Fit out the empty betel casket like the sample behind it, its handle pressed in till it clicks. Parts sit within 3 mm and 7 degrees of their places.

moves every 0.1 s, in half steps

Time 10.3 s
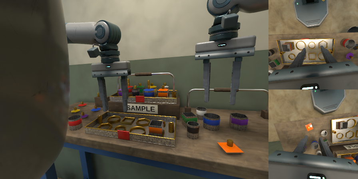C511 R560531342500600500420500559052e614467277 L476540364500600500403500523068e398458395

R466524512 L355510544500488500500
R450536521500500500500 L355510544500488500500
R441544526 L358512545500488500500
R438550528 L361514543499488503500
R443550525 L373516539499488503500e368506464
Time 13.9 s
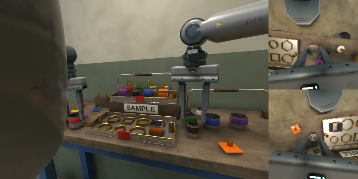C511 R545547349500600500420500559052e610474295 L432551379500600500400500509053e349467387

L559428511e559452520
L587436516e589456528
L606446521e604466531
L618462523e618478531
L621476524e620488527
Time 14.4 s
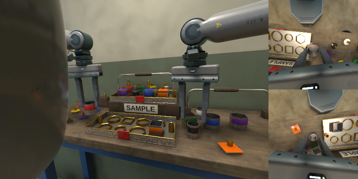C511 R545547349500600500420500559052e610474295 L451541383500600499400500509053e365459392

L621492524e620502522
L613508522e614508516
L592528517e594524512
L566542511e568530508
L536544507
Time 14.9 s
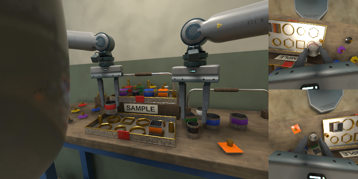C511 R545547349500600500420500559052e610474295 L471544387500600499400500509053e387461395

L516536505
hold
hold
L499502498
hold
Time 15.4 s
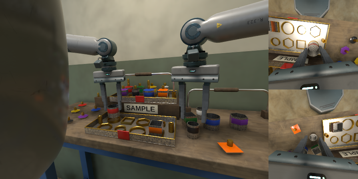C511 R545547349500600500420500559052e610474295 L472548388500600500400500509053e389464395

hold
hold
R498510497 L496506497
R498524497 L495512496
R498534497 L495520496
R498538497 L496522497
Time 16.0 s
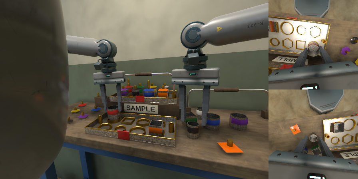C511 R545550349500600500420500559052e610475295 L472550387500600500400500509053e389465395

R499532498 L496522497
R498524497 L497518499
R497514499 L497512499
hold
hold
